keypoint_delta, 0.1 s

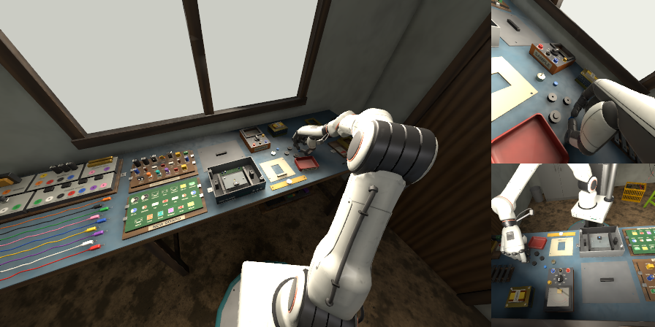R 301 599 686, -4 100 8, -55 -9 83, 0, tips 25 53 155, 26 81 157, 9 64 89, -14 61 79, -31 59 72. Base. Head 4 45. Camera 606, 0 71 70, 100 0 0

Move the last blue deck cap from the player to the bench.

R500504500t504526484i505475484m500500500r500500500l501500500 B500500500 E500500
